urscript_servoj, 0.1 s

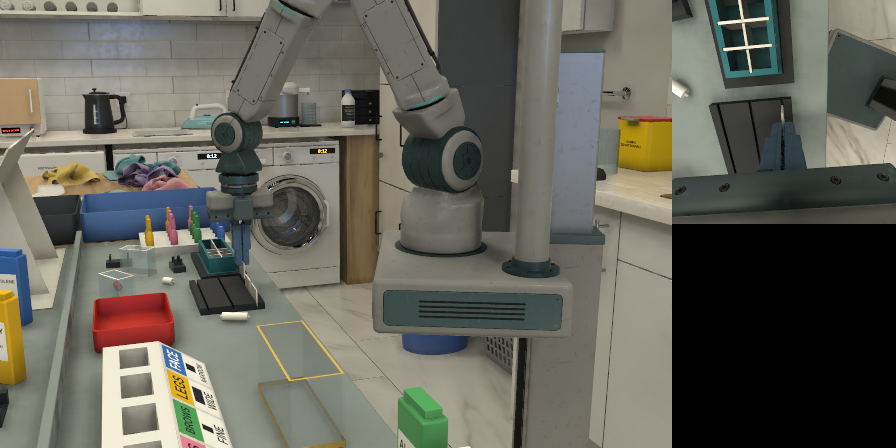R joints -43 25 -38 133 30 31 47, 414 59 53, 0 0 -100, -91 -41 0, 1. Torso joints 537. Base. Camera 110 1258 381, 11 -97 -21, -99 -11 -1
servoj([-0.7480, 0.4319, -0.6662, 2.3188, 0.5288, 0.5383, 0.8146])
rq_move(252)
set_torso([0.537])
set_base([0.000, 0.000, 0.0000])

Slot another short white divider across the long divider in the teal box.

servoj([-0.8059, 0.3545, -0.7422, 2.2922, 0.4131, 0.6254, 0.8590])
rq_move(254)
set_base([0.000, 0.000, 0.0001])
